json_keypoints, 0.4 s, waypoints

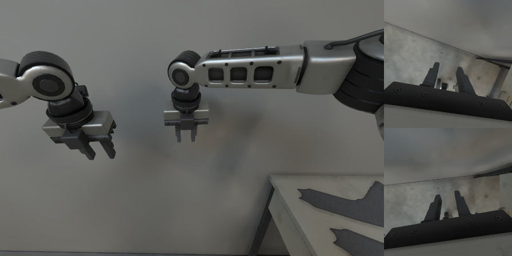R 526 -28 380, 31 0 -95, 0 -100 0, 31. L 465 191 380, 30 0 -95, 0 -100 0, 40. Base. Head -5 28. Camera 131 -8 618, 88 -8 -46, -9 -100 0
{"right": {"points": [488.8, -28.3, 494.2, 525.8, -2.6, 380.1, 525.9, -53.5, 380.0]}, "left": {"points": [428.6, 191.8, 494.5, 465.2, 161.3, 380.4, 465.1, 221.2, 380.1]}, "base": [0.0, 0.0, 0.000], "head": [-0.095, 0.482]}

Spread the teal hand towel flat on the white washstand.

{"right": {"points": [489.0, -29.6, 494.3, 526.0, -3.9, 380.2, 526.1, -54.8, 380.1]}, "left": {"points": [429.5, 190.5, 494.5, 466.1, 160.0, 380.3, 466.1, 219.9, 380.0]}, "base": [6.5, -0.2, -0.109]}
